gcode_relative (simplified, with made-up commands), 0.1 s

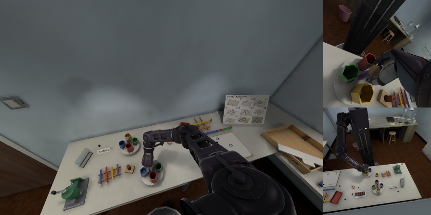R 380 -117 143, 0 0 -100, -81 59 0, 36, tips 13 15 105, 20 64 105, 5 64 105, -8 34 55, -18 33 50. Base. Head -31 42. Camera 123 -46 874, 64 -38 -67, -51 -86 0

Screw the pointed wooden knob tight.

G91 G1 X-0.3 Y0.1 Z0.3 A0.0 B0.0 C-0.5 S18.2
M100 (thumb) 0.0 2.1 -0.5
M100 (index) -0.5 -1.0 -0.5
